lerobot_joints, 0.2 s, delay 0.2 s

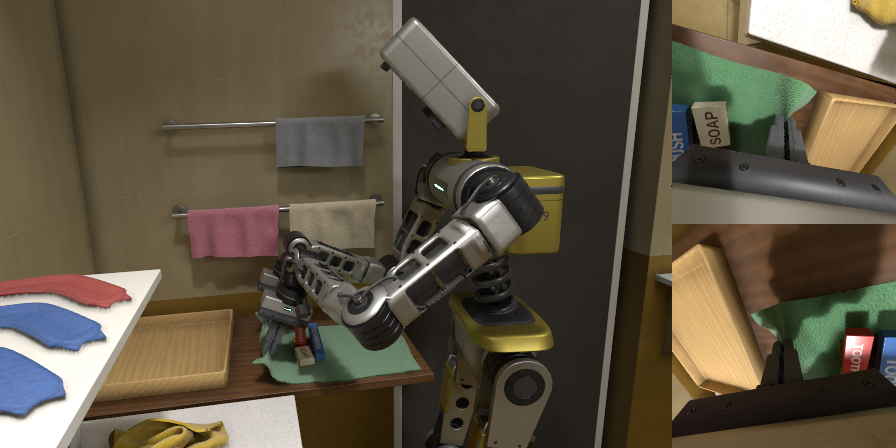R joints 22 1 -16 96 4 -93 -81, 518 -131 62, 40 6 -91, -91 -13 -40, 3. L joints 53 15 -72 90 31 -89 -15, 496 30 66, 41 6 -91, 90 13 41, 3. Torso joints 486. Base. Camera 361 1012 571, -2 -97 -23, -100 3 -3
{"right_j1.pos": 22.3, "right_j2.pos": 1.3, "right_j3.pos": -16.2, "right_j4.pos": 95.7, "right_j5.pos": 4.0, "right_j6.pos": -93.2, "right_j7.pos": -80.9, "right_grip.pos": 3, "left_j1.pos": 53.3, "left_j2.pos": 14.5, "left_j3.pos": -72.4, "left_j4.pos": 89.9, "left_j5.pos": 31.0, "left_j6.pos": -89.5, "left_j7.pos": -14.8, "left_grip.pos": 3, "t1.pos": 486.1, "forward.pos": 0.0, "left.pos": 0.0, "turn_left.pos": 0.0}

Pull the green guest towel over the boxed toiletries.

{"right_j1.pos": 9.7, "right_j2.pos": 4.3, "right_j3.pos": -16.9, "right_j4.pos": 114.6, "right_j5.pos": 0.9, "right_j6.pos": -87.8, "right_j7.pos": -79.7, "right_grip.pos": 1, "left_j1.pos": 51.1, "left_j2.pos": 16.7, "left_j3.pos": -78.3, "left_j4.pos": 105.4, "left_j5.pos": 17.7, "left_j6.pos": -96.7, "left_j7.pos": -4.4, "left_grip.pos": 1, "t1.pos": 486.4, "forward.pos": 0.0, "left.pos": 0.0, "turn_left.pos": 0.0}
